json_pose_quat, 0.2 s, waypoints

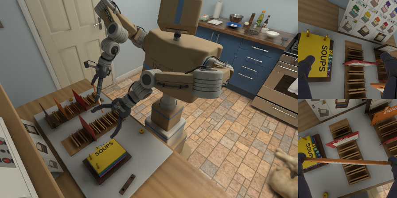R 477 -141 271, 50 -6 -86, -38 -91 -15, 126, tips 0 -84 140, 0 84 140. L 546 31 227, 68 -35 -65, 3 -87 50, 126, tips 0 72 146, 0 -71 147. Base. Camera 743 479 786, -55 -50 -67, -70 72 4
{"right": {"position": [0.477, -0.141, 0.271], "rotation": [0.024, -0.942, 0.208, -0.262], "gripper": 0.126, "thumb": [0.000, -0.084, 0.140], "index": [0.000, 0.084, 0.140]}, "left": {"position": [0.546, 0.031, 0.227], "rotation": [0.235, 0.901, 0.107, 0.349], "gripper": 0.126, "thumb": [0.000, 0.072, 0.146], "index": [0.000, -0.071, 0.147]}, "base": [0.000, 0.000, 0.000]}

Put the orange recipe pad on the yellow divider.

{"right": {"position": [0.487, -0.147, 0.284], "rotation": [0.033, -0.920, 0.318, -0.227], "thumb": [0.000, -0.079, 0.143], "index": [0.000, 0.076, 0.143]}, "left": {"position": [0.530, 0.003, 0.257], "rotation": [0.337, 0.854, 0.150, 0.368], "index": [0.000, -0.072, 0.147]}}
